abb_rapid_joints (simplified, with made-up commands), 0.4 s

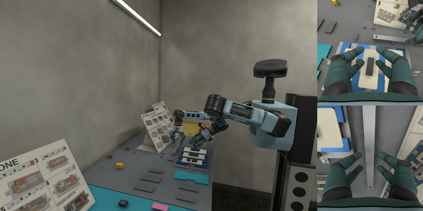R joints 70 19 -64 58 64 -96 33, 595 -156 45, -1 0 -100, 100 0 -1, 36, tips 19 -26 131, 19 26 131, -19 26 131, -19 -26 132. L joints 108 7 -118 119 49 -86 -142, 460 4 108, 76 9 -64, 12 -99 0, 26, tips 19 21 132, 19 -21 131, -19 -22 131, -19 22 131. Torso joints 643. Base. Camera 347 1120 521, 30 -94 -15, -95 -31 2
T_ROB_R: MoveAbsJ [70.1,18.9,-64.1,57.9,63.8,-95.5,33.4], v10, fine, tool0;
T_ROB_R: g_MoveTo 35.5;
T_ROB_R: Set_thumb [18.6,-25.9,131.3];
T_ROB_R: Set_index [18.6,25.8,131.4];
T_ROB_R: Set_middle [-18.6,26.0,131.0];
T_ROB_R: Set_ring [-18.6,-25.9,131.5];
T_ROB_L: MoveAbsJ [107.9,7.0,-117.9,119.1,49.3,-86.4,-142.3], v10, fine, tool0;
T_ROB_L: g_MoveTo 26.2;
T_ROB_L: Set_thumb [18.9,21.0,131.5];
T_ROB_L: Set_index [18.6,-21.4,131.3];
T_ROB_L: Set_middle [-18.6,-21.8,130.8];
T_ROB_L: Set_ring [-18.6,21.7,130.9];
Set_torso [643.1];
Set_base [0.0,0.0,0.0];

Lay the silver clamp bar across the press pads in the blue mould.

T_ROB_R: MoveAbsJ [67.4,18.6,-64.6,56.6,62.4,-91.8,32.2], v80, fine, tool0;
T_ROB_R: g_MoveTo 35.4;
T_ROB_R: Set_index [18.6,25.9,131.4];
T_ROB_R: Set_middle [-18.6,26.0,130.9];
T_ROB_R: Set_ring [-18.6,-26.0,131.5];
T_ROB_L: Set_thumb [18.9,21.7,131.8];
T_ROB_L: Set_index [18.6,-21.1,131.4];
T_ROB_L: Set_middle [-18.6,-22.3,131.4];
T_ROB_L: Set_ring [-18.6,21.6,131.0];
Set_base [0.0,-0.1,0.0];
